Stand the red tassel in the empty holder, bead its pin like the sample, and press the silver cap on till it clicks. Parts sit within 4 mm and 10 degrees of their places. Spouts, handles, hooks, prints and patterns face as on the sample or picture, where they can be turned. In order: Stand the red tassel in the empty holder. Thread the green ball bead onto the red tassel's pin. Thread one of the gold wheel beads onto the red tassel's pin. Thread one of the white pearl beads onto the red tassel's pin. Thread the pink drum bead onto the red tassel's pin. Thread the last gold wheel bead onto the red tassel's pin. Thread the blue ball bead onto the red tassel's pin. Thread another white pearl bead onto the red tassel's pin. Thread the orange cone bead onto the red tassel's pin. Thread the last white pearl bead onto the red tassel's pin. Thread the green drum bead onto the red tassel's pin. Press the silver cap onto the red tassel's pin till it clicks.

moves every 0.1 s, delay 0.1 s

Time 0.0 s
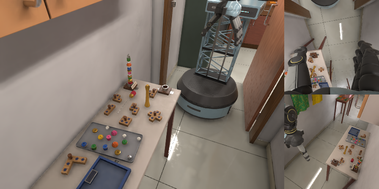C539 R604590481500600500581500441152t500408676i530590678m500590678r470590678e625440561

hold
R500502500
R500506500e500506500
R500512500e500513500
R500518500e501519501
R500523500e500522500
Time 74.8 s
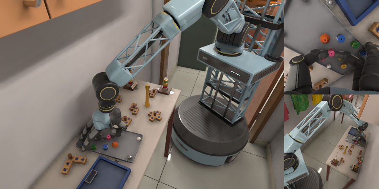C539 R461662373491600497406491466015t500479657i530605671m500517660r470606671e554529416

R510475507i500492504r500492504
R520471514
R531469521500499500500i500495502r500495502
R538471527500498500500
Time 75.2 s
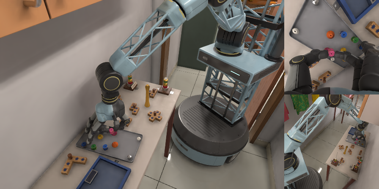C539 R466652376491600496406490466015t500479657i530598675m500517660r470598675e559521418

R541473531501496500500
R541473533501494499500e531459524
R541475534501493499500e530461527
R540475536501493499500e529463530
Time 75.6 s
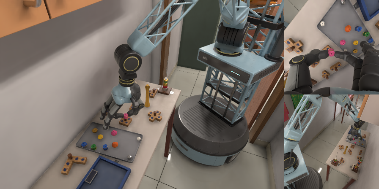C539 R484640390490599496409489459015t500479657i530596676m500517660r470596676e574500431

R539476538501492499500e528465533
R538476538501492499500
R537477540501491499500
R536476540501491499500
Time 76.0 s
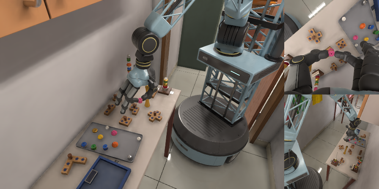C539 R500631405491599495414489449015t500479657i530596676m500517660r470596676e585486445

R534477542501491499500
R533478543501491499500
R531478544501490498500
R530478545501490498500
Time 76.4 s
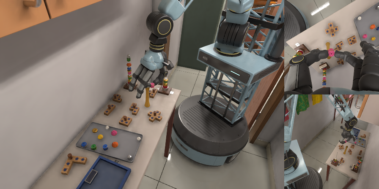C539 R513622422492599494422490438015t500479657i530596676m500517660r470596676e597475463

R528479546501489499500
R526480548501489499500
R523480550501488499500
R520482550501487499500
